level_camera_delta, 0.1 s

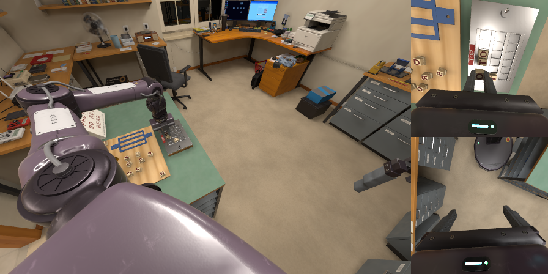R 370 282 69, 0 100 0, -82 0 58, 110. L -218 578 499, 0 100 0, 88 0 48, 18. Base. Head 35 50. Camera 662, 0 77 64, 100 0 0

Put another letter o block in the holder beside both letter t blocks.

R498499498500500500500 L505507501500502500492 B500500500 E500500
